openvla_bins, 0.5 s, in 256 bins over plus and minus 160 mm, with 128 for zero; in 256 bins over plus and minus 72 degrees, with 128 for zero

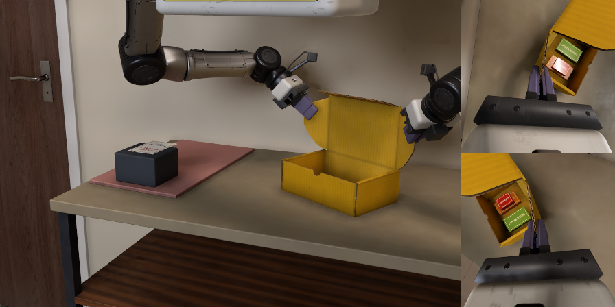R 389 -43 1161, -18 43 89, 97 -7 23, 2. L 206 -107 1385, 69 71 -15, -44 25 -86, 2. Base. Camera 451, 0 -96 -27

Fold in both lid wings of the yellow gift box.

104 127 131 128 188 145 1 126 135 104 128 69 111 0 128 128 128
